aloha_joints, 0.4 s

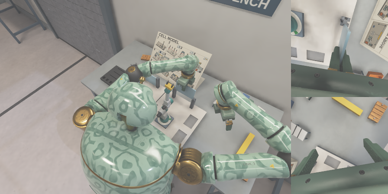R joints 153 66 -115 130 -124 131 -104, 402 -335 210, 11 -27 -96, -91 -42 1, 110. L joints 111 -12 -85 52 135 -120 1, 550 -97 141, 0 0 -100, 96 -26 0, 3. Torso joints 216. Base. Camera -62 -183 909, 49 29 -82, 43 -90 -7
[1.941, -0.208, -1.486, 0.916, 2.351, -2.096, 0.011, 0.03, 2.662, 1.147, -2.011, 2.268, -2.169, 2.282, -1.808, 1.00, 0.216, 0.000, 0.000, 0.000]

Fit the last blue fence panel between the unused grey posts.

[1.859, -0.194, -1.504, 0.954, 2.249, -2.023, -0.012, 0.00, 2.662, 1.146, -2.011, 2.268, -2.169, 2.282, -1.808, 1.00, 0.216, 0.000, 0.000, 0.000]
